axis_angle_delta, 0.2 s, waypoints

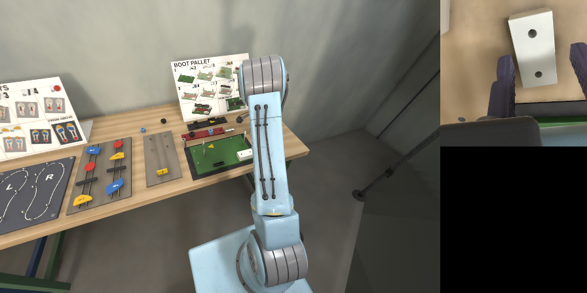R 571 -247 902, 2 -26 -97, -99 -10 1, 46. Camera 16 158 1448, 65 -23 -73, -34 -94 0

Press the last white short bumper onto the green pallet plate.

position: 0.0 0.0 -1.2; rotation: -0.21 -0.91 0.35 0.1
